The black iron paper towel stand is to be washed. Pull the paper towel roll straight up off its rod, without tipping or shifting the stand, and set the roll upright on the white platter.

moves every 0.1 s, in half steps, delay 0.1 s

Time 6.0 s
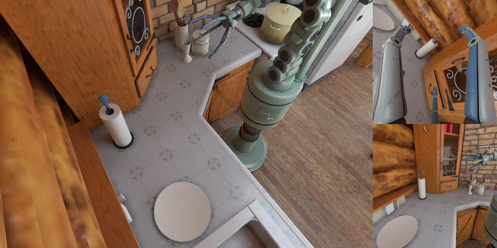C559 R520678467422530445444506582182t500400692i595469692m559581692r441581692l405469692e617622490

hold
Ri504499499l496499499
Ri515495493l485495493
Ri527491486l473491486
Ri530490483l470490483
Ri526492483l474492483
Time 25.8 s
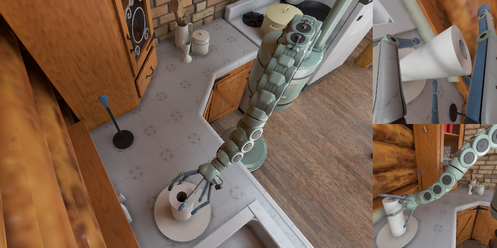C559 R497746298430546445437496578125t500430691i632457671m540555691r460555691l369457672e571668366

R508494508t500494500i502499498m504506500r496506500l497499497
R518488514t500488500i502499498m507510500r493510500
R528480521t500485500i505498495m509513500r491513500
R537474526t500485500i503499497m510514500r490514500
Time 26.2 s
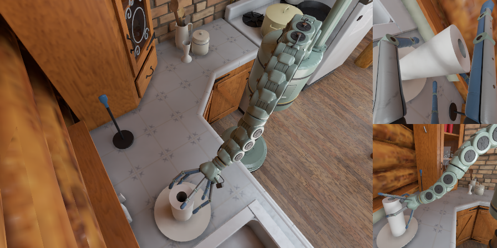C559 R499745299430546445437496578137t500425691i636456668m544560692r456560692l362455665e571666366

R544466534503500497500t500487501m510514500r490514500
R549458538t500489501m508512500r491512500
R551456543507502494500t500492501
R551454543509502489500t500494499
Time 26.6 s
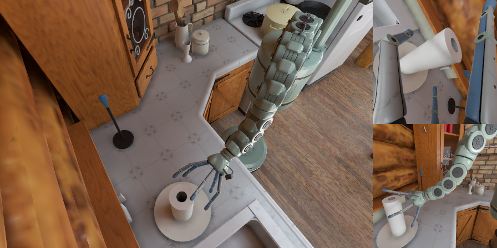C559 R508738306431547445436496577180t500406692i637456667m557579692r443579692l362455665e576654367

R547456537509502489500
R540460530508502492500
R531470524507502494500
R524478516
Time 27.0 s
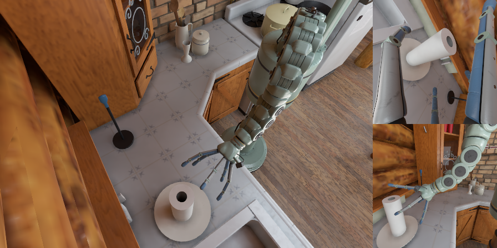C559 R517730314434553447436497577182t500400691i637456667m559581692r441582692l362455665e582638370

R512488512
hold
hold
R501500498
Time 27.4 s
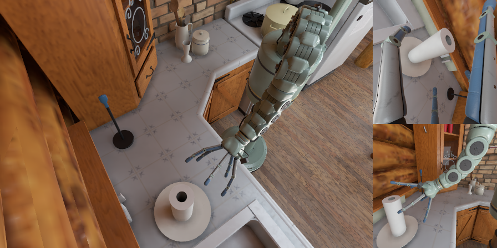C559 R521726317435556449436496577182t500400691i637456667m559581692r441582692l362455665e585633371

hold
hold
hold
hold
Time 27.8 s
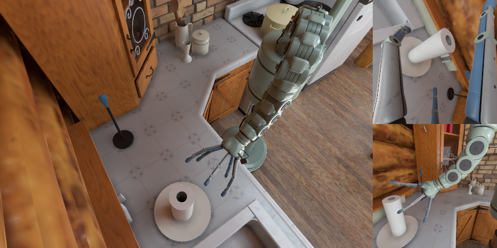C559 R521726317435556449437496577182t500400691i637456667m559581692r441582692l362455665e585633370

hold
hold
hold
hold
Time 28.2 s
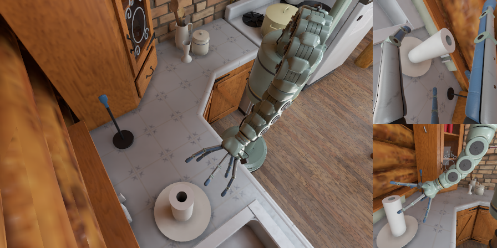C559 R521726317435556449437496577182t500400691i637456667m559581692r441582692l362455665e585633370

hold
hold
hold
hold
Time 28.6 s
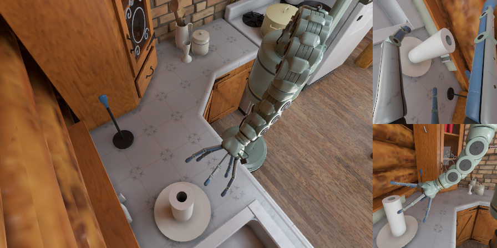C559 R521726317435556449437496577182t500400691i637456667m559581692r441582692l362455665e585633370

done
